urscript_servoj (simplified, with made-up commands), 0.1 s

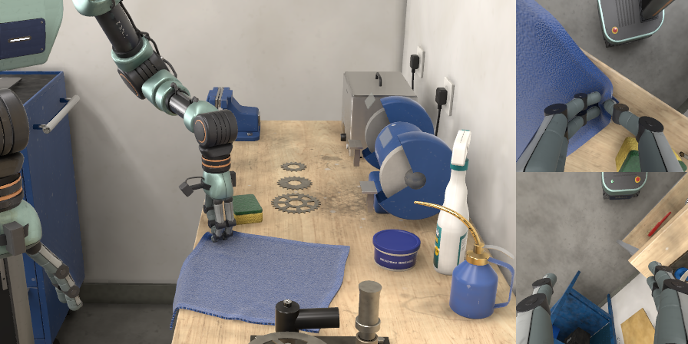R joints 54 0 56 0 -110 -90, 656 -238 242, 0 0 -100, 0 100 0, 126, tips 0 -75 146, 12 74 147, -12 74 147. L joints -22 34 111 32 -85 -4, 306 369 18, 0 0 -100, -96 27 0, 5, tips 0 12 145, 12 -10 146, -12 -10 146. Torso joints 891. Camera 1372 -525 710, -67 64 -37, 69 72 0
right: servoj([0.9465, -0.0004, 0.9746, -0.0014, -1.9213, -1.5709])
right: rq_move(0)
right: set_thumb([0.000, -0.075, 0.146])
right: set_index([0.012, 0.074, 0.147])
right: set_middle([-0.012, 0.074, 0.147])
left: servoj([-0.3913, 0.5962, 1.9387, 0.5504, -1.4913, -0.0726])
left: rq_move(246)
left: set_thumb([0.000, 0.012, 0.145])
left: set_index([0.012, -0.010, 0.146])
left: set_middle([-0.012, -0.010, 0.146])
set_torso([0.891])

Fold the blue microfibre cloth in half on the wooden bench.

right: servoj([0.9493, -0.0011, 0.9698, -0.0022, -1.9197, -1.5705])
left: servoj([-0.3808, 0.5838, 1.9253, 0.5425, -1.4928, -0.0815])
left: rq_move(255)
left: set_thumb([0.000, 0.007, 0.145])
left: set_index([0.012, -0.006, 0.146])
left: set_middle([-0.012, -0.008, 0.146])
